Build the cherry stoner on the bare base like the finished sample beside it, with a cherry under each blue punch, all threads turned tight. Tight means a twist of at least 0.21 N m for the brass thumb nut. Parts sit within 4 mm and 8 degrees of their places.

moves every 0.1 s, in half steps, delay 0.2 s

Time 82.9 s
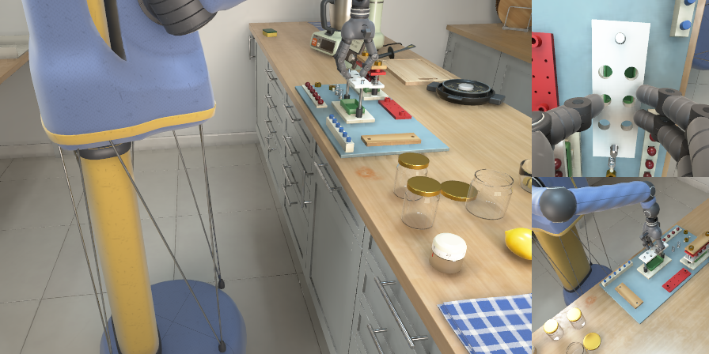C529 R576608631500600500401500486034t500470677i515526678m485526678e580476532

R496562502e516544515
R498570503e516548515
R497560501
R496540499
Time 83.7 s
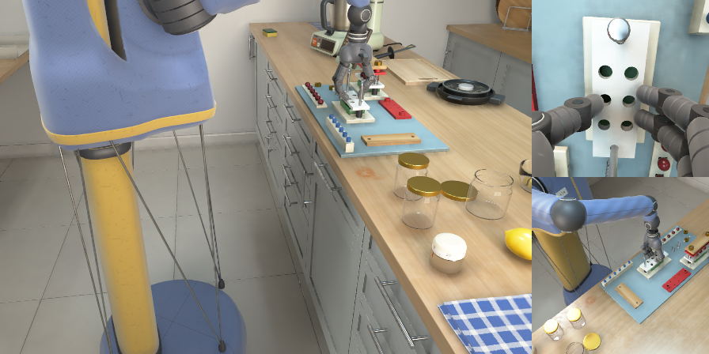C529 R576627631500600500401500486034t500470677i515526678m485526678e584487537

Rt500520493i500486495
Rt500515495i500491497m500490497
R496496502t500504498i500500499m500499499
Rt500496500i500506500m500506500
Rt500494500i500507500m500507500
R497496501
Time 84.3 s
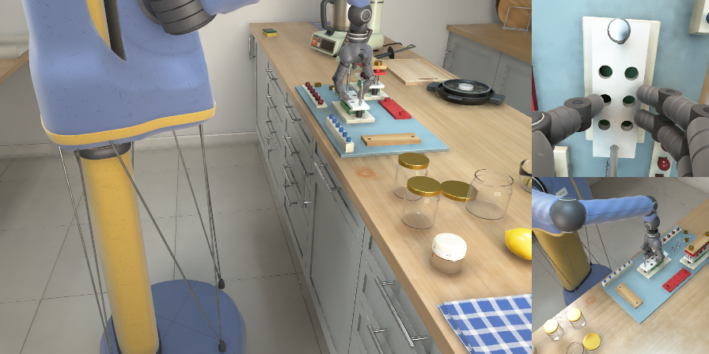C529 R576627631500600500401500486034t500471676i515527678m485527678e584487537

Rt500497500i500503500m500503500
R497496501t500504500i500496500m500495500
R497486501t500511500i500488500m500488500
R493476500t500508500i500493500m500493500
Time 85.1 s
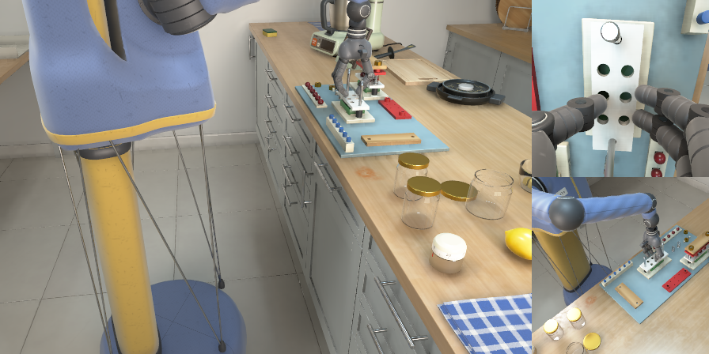C529 R572623631500600500401500488028t500474676i515525678m485524678e583484536

R417518561500520500500t500501500i500499500m500499500
R442528581499518502500t500506499i500495499m500495499
R465538575499514502500t500496502i500503501m500503501
R483538551500508500500i500502501
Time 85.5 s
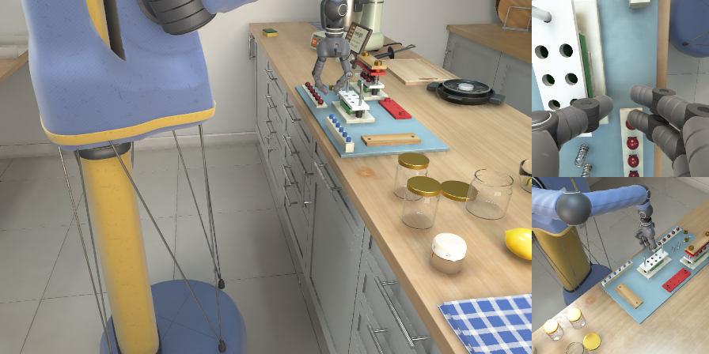C529 R554625640500600500400500501017t500480675i515519677m485519677e581489552

R492526523503504499500
R497512505e501510506
R497504498
hold
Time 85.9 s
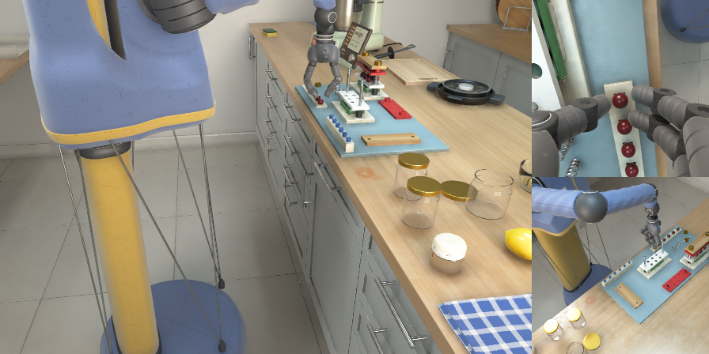C529 R551632650500600500400500507021t500478676i515521678m485521678e581494559

hold
hold
R498502503
R498508503
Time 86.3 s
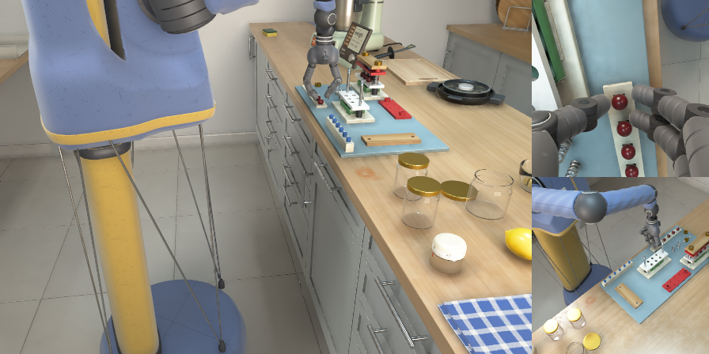C529 R551633650500600500400500507021t500477676i515521678m485521678e580494559

R497520501
R497528501
R499520502
hold
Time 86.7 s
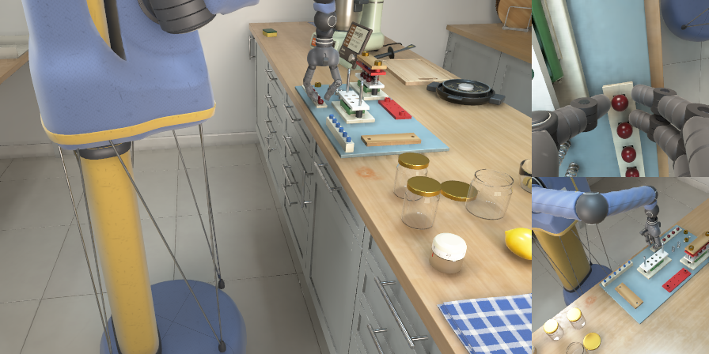C529 R551636650500600500400500507021t500477676i515521678m485521678e581497561

R494498501
hold
hold
hold
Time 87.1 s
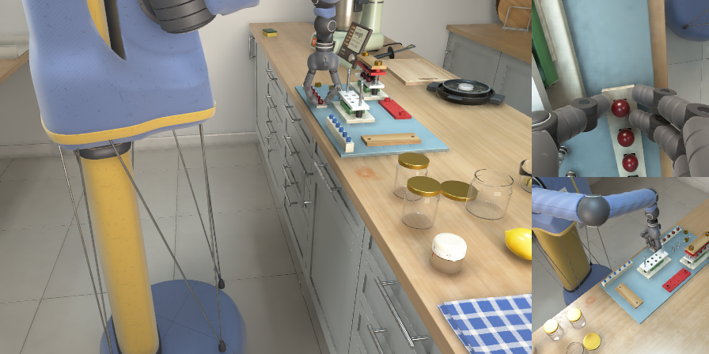C529 R551638650500600501400500507021t500477676i515521678m485521678e581498561

Rt500504500i500496500m500496500
hold
Rt500504500i500496500m500496500
Rt500501500i500496500m500496500
R497498501t500499500i500496500m500501500
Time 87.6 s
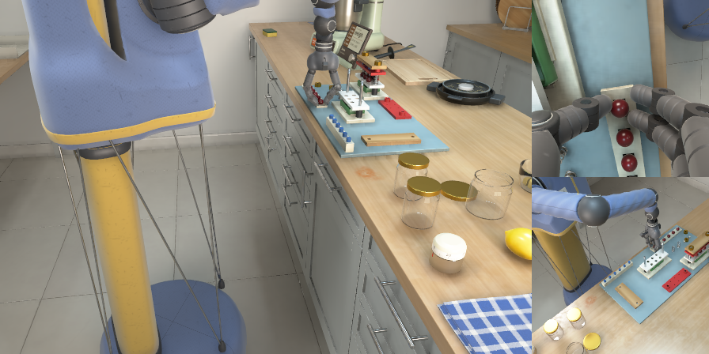C529 R551638650500600501400500507016t500480676i515518678m485518678e581498561

Rt500502500i500499500m500499500
Rt500506498i500499499m500497499
Rt500508497i500497498m500494498
hold
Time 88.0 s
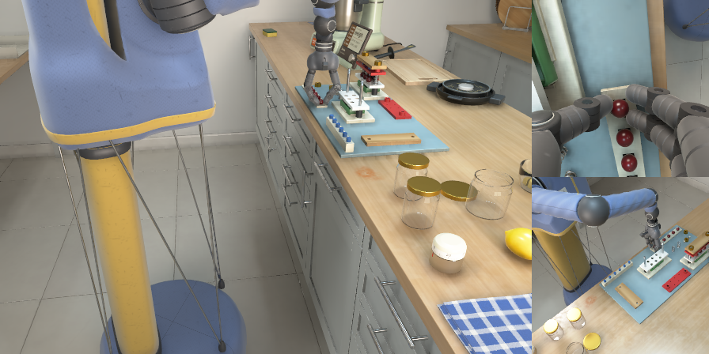C529 R551638650500600501400500507013t500481677i515515678m485518678e581498561

Rt500506498i500497499m500493498
hold
hold
R497492501
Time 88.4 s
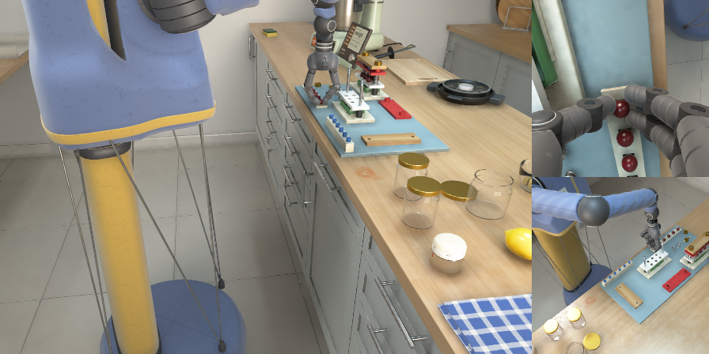C529 R551638650500600501400500507009t500484675i515512676m485518678e581498561

R497484501m500492497
R500466500i500499500
R504446498
R516420494498502499500t500503499i500499500m500498500e493446471
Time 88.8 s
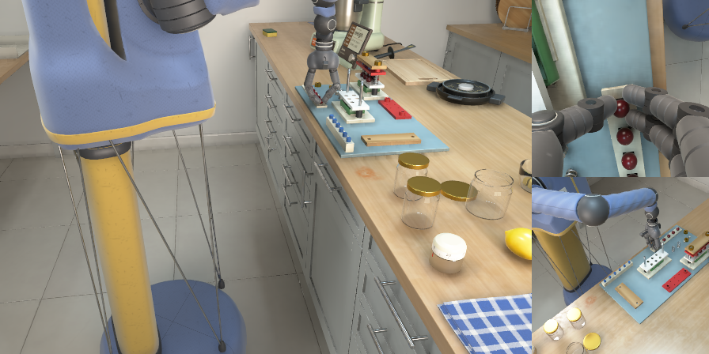C529 R551636650500600500400500507003t500487675i515511676m485514677e581496560

R527406489498504499500t500495502i500504502m500505502e490438465
R520434492500504500500t500496502i500503502m500504502e494462472
Rt500495503i500503502m500503502
Rt500499501m500501501
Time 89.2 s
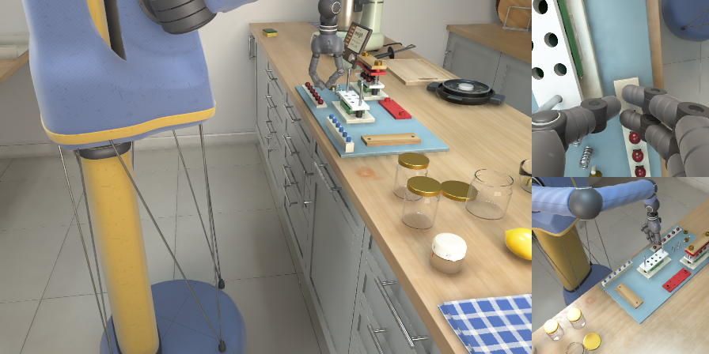C529 R556619648501600501400501509003t500487675i515512677m485512677e579484553

Rt500503499i500497499m500497499
Rt500501500i500499500m500499500
Rt500503499i500497499m500498499
R493504500
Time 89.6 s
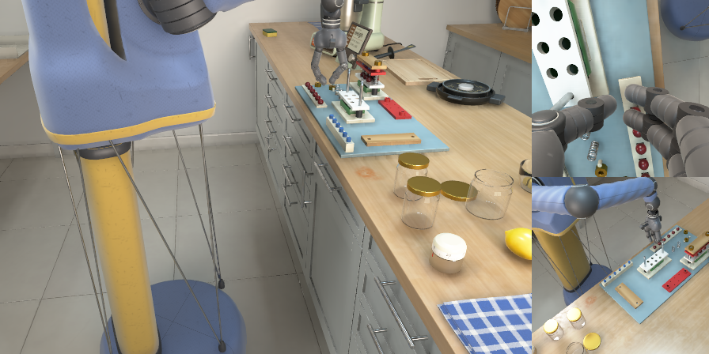C529 R556619648500600500400500509005t500486676i515513678m485513677e579484553

R481528507500504500500t500499500i500502500m500502500
R473552511500506500500t500493501i500507501m500507501
R475564510500506500500t500490501i500510501m500509501
R481556507500504500500e505540525
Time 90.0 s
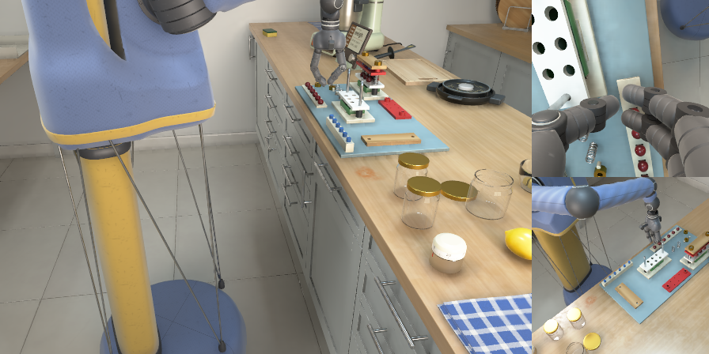C529 R554623648500600500401500511004t500486676i515512677m485513677e580489556

R491530503e501518513
Re502508501
R496498499
hold
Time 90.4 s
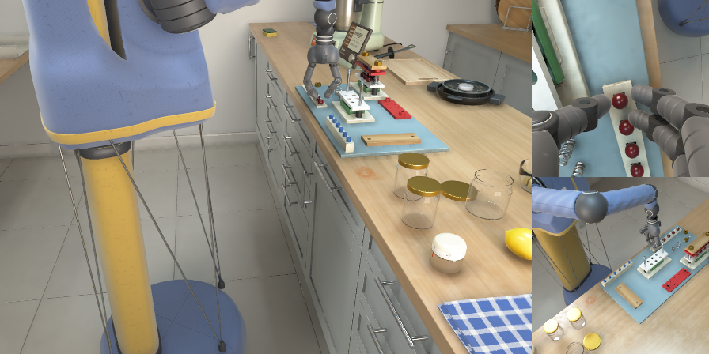C529 R551633650500600500401500514021t500478677i515521678m485521678e580494560

hold
hold
hold
R497498501
hold
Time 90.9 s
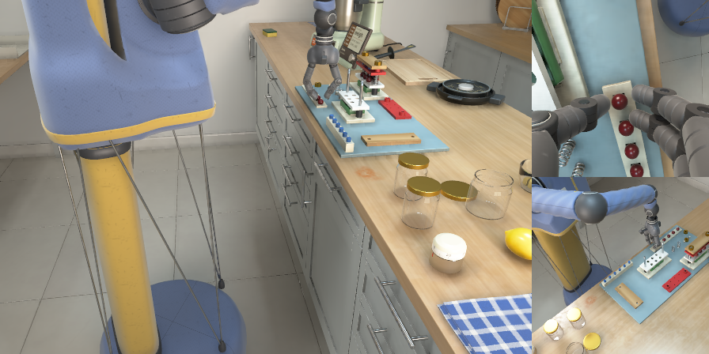C529 R551633650500600500401500514022t500477677i515521678m485521678e581494560

hold
R500518500
R500536500
R499526502
R496506502
hold
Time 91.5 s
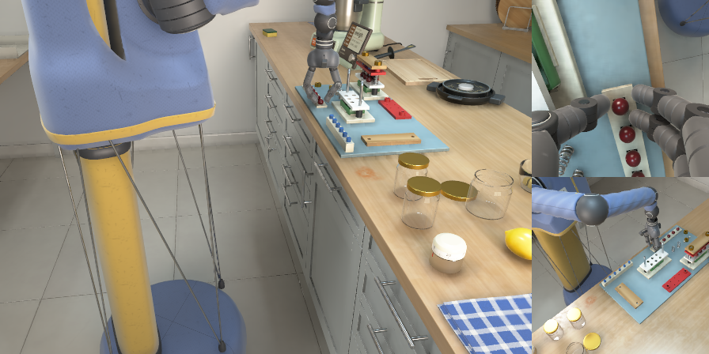C529 R551638649500600500401500514022t500477677i515521678m485521678e581498560

hold
R497498501
hold
Rt500505500i500494500m500495500
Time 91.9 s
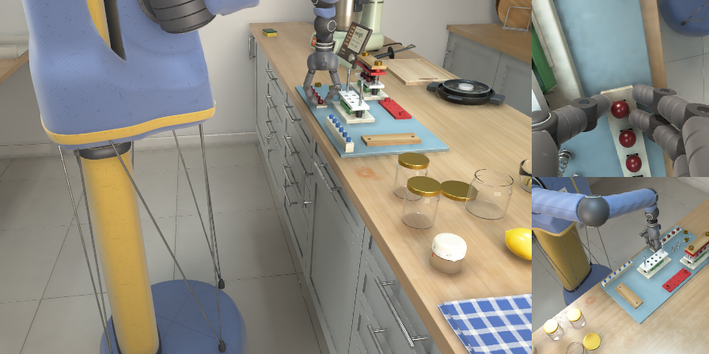C529 R551638649500600500401500514022t500477677i515521678m485521678e581498560

hold
Rt500505500m500495500
Rt500499500i500499499m500495500
Rt500502499i500497498m500498499
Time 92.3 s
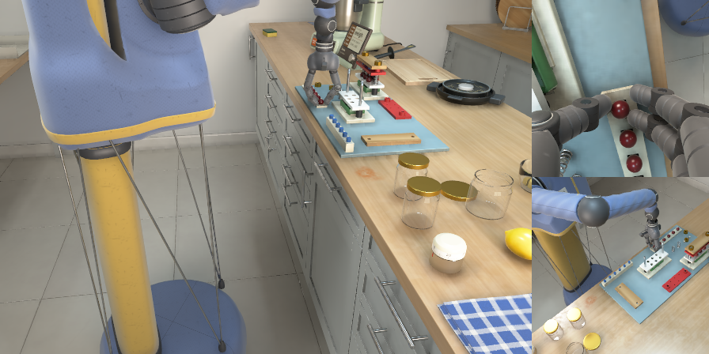C529 R551638650500600500401500514015t500481677i515518679m485518678e581498560

Rt500505498i500495498m500497498
Rt500506498i500495499
Rt500503499i500498500m500498499
hold
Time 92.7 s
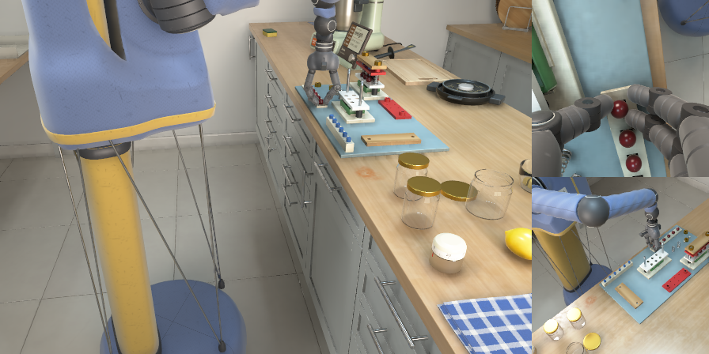C529 R551638649500600500401500514011t500482676i515515677m485517678e582498560

Rm500497499
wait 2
R497492501
R497482501
R500466500
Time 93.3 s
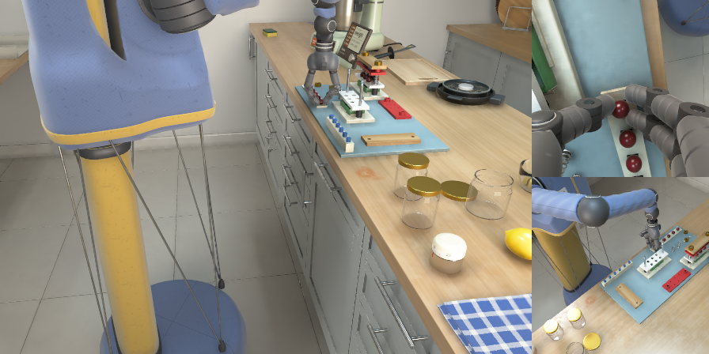C529 R551638649500600500401500514010t500483676i515513677m485517678e581498560

R504446498
R516420494498502499500e493446471
R529402488498504499500e489434462
R543396482500504500500m500496499e491438448
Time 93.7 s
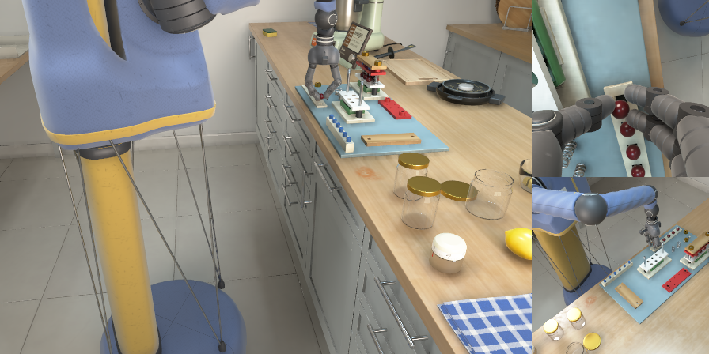C529 R552629649500600500401500514010t500483676i515513677m485517678e580490556

R556402477500504500500t500503499i500499500e493446441
R576418468498506499500t500504499m500495499
R584448467497506501500i500498499
R574510472499504502500t500505498i500498499m500494498
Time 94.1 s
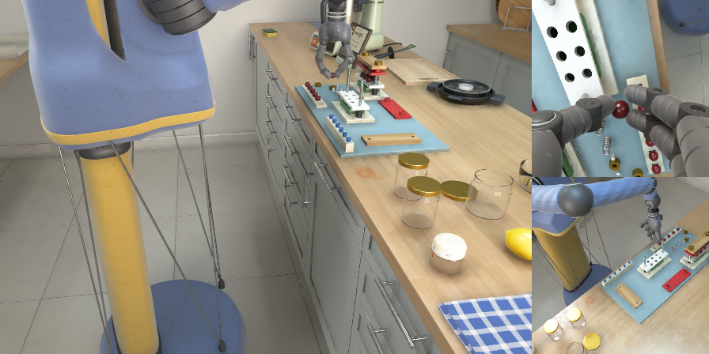C529 R561610645500600501401500516010t500483676i515513677m485517678e579479547

R554564480500504500500t500506498i500497499m500493498e521544490
R528580490
R507566497m500492497
R496540499i500499500
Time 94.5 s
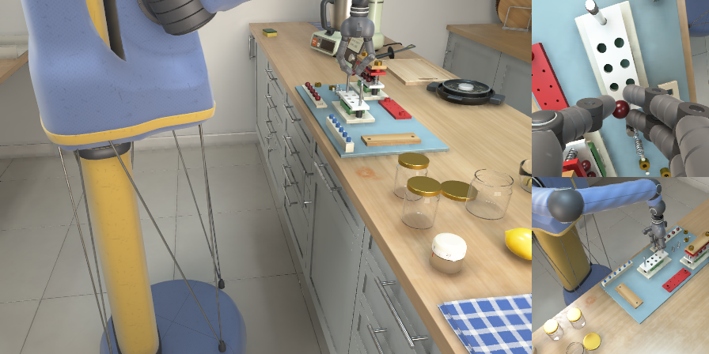C529 R578611639499600500402499520008t500484676i515511676m485517678e581481539

R496516499
R496504499t500504499i500501500m500493498
Rt500501500i500503501m500495499
hold
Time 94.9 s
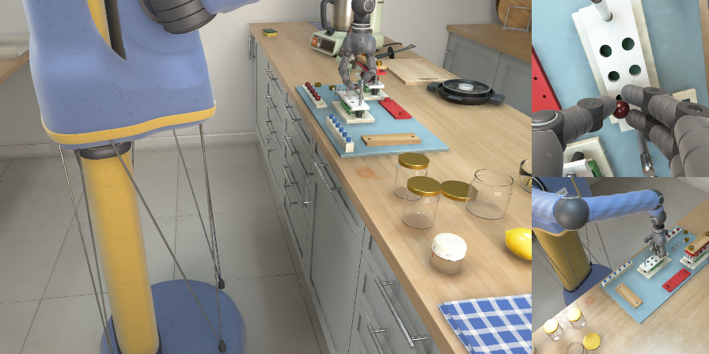C529 R579621638500600500402500520007t500484676i515510676m485517678e583487540

hold
R498518503
R496532502
R496524502
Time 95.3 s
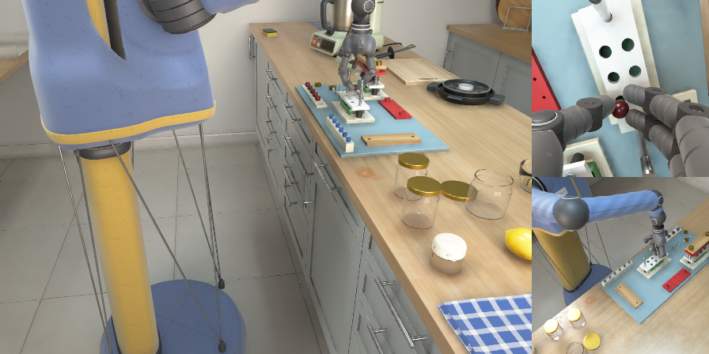C529 R579622638500600500402500521009t500483677i515512677m485516678e584489540

hold
hold
hold
hold
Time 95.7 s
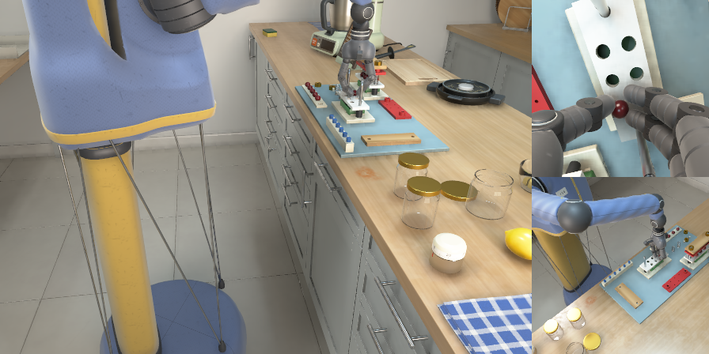C529 R579626638500600500402500520009t500483677i515512677m485516678e584491541

Rm500497499
R499496502t500501500m500499500
Rt500499500i500501500m500501500
Rt500498500i500503500m500502500
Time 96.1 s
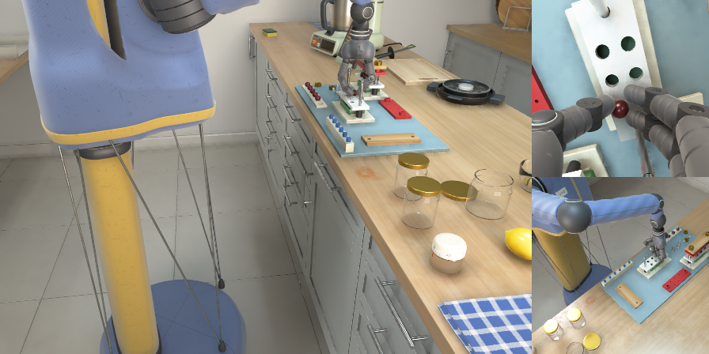C529 R579626638500600500402500520009t500483677i515512677m485517678e584491541

Rt500496500i500504500m500503500
Rt500496500i500505500m500504500
Ri500505501m500503500
Ri500504501
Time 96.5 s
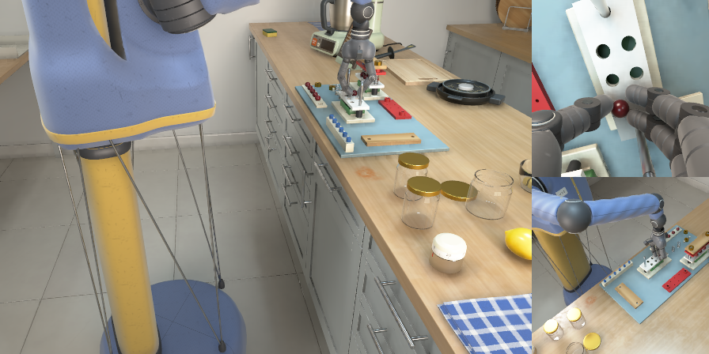C529 R579626638500600500402500520017t500479677i515516677m485520679e584491541

Ri500503501
R497490501i500503500
R496476499i500502500e494486501
R477468502m500500499
